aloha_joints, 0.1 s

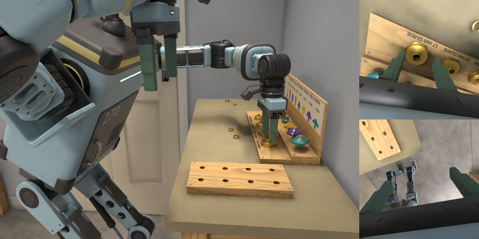R joints 152 59 -80 119 -54 114 -111, 349 -275 301, 1 -1 -100, 0 -100 1, 110. L joints 120 23 -91 83 91 -89 -102, 563 99 53, 0 0 -100, -30 95 0, 53. Torso joints 387. Base. Camera 509 -751 396, -25 91 -33, 97 25 -4
[2.087, 0.396, -1.589, 1.456, 1.589, -1.562, -1.777, 0.48, 2.657, 1.031, -1.397, 2.078, -0.940, 1.982, -1.935, 1.00, 0.387, 0.000, 0.000, 0.000]

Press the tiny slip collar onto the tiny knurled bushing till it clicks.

[2.102, 0.500, -1.582, 1.550, 1.601, -1.576, -1.656, 0.25, 2.656, 1.030, -1.398, 2.078, -0.941, 1.981, -1.934, 1.00, 0.387, 0.000, 0.000, 0.000]
